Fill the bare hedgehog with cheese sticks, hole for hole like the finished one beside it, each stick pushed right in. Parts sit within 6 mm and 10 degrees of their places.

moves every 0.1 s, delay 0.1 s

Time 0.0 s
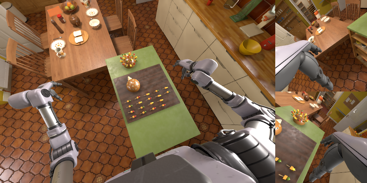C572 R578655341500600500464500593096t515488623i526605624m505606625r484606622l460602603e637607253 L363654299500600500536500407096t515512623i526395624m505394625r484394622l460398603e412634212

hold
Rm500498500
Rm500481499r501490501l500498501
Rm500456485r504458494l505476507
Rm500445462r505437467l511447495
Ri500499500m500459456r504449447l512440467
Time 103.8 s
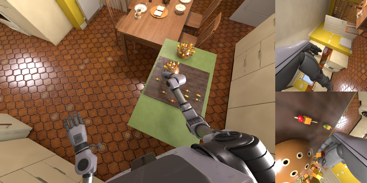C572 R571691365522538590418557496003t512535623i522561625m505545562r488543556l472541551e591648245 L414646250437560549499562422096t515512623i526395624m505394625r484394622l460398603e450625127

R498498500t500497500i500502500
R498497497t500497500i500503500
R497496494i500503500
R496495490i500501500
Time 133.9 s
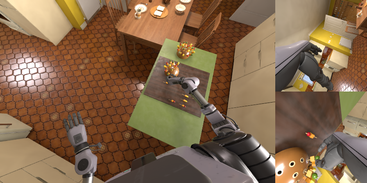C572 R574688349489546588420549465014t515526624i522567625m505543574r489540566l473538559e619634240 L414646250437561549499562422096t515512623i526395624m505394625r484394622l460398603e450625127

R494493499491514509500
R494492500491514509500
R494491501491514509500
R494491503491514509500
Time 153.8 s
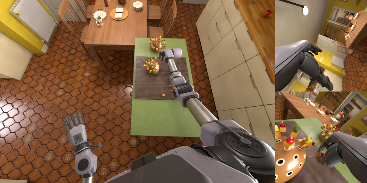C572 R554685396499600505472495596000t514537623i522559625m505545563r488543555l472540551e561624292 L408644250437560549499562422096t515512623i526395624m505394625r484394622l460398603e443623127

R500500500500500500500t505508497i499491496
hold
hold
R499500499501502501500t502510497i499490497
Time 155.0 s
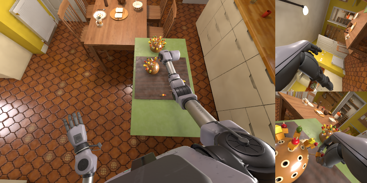C572 R552686395497600507475492596002t516535624i522560625m505545562r488543555l472540551e561627289 L407644250437560549499562422096t515512623i526395624m505394625r484394622l460398603e443623127

Rt503518493i499482492
R500500500t503521491i498479490
R502498501t504524490i498477489
R505496503
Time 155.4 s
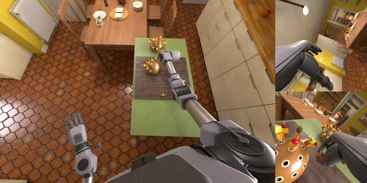C572 R552686395497600507475492596001t514537623i522559625m505546563r488543555l472540551e561627289 L407644250437560549499562422096t515512623i526395624m505394625r484394622l460398603e443623128

R508493505t505516494i498484493m500500499
R510491508t506508498i499491497
R510490509
R509491507
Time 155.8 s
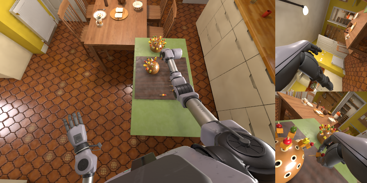C572 R556683398497600507475492596002t515535624i522560625m505546562r488543555l472540551e562624292 L407644250437560549499562422096t515512623i526395624m505394625r484394622l460398603e443622128

R506494504t503510497
hold
R500500500
hold
hold
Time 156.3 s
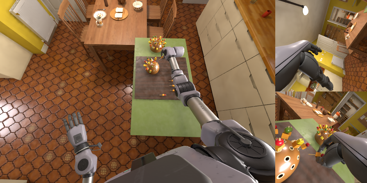C572 R558681399497600507475493596002t516535624i522560625m505545562r488543555l472540551e563623293 L407644250437561549499562422096t515512623i526395624m505394625r484394622l460398603e443623128

hold
R503502491500502502500
R506504481499504504500
R510507472499506505500t502511497i499488496
R511506467499507507500t501510497i499490496
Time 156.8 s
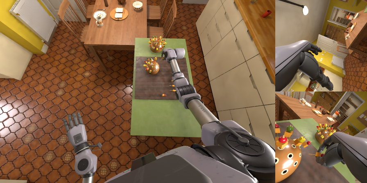C572 R559683394494600506479492597002t516535624i522560625m505545562r488543555l472540551e569630285 L408644250437561549499562422096t515512623i526395624m505394625r484394622l460398603e443623127

R513507460498508508500t502511496i499488495
R514508456498509509500t503514495i499486494m500500501
R515509453497510510500t504517494i499484494
R516509451497510510500t504520492i499482492
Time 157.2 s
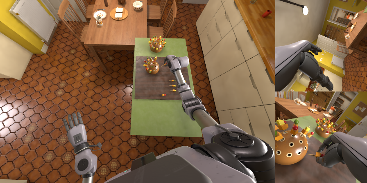C572 R564685376483598506493493599002t515535624i522559625m505545562r488543555l472540551e583639265 L407644250437561549499562422096t515512623i526395624m505394625r484394622l460398603e443622128

R517509449496511511500t504522491i498480491
R516509448496511511500t504524490i498477489
R516508450496511511500
R516508449496511511500
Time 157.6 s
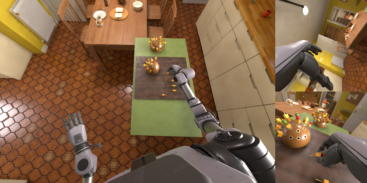C572 R571689354469595505510498599000t513537623i521559625m505546563r488543555l472540551e601638244 L407644250437561549499562422096t515512623i526395624m505394625r484394622l460398603e443622128

R516509449496511511500t507523491
R516509450496510511500
R516508450495510510500
R515507453496509509500t508519492i499480491
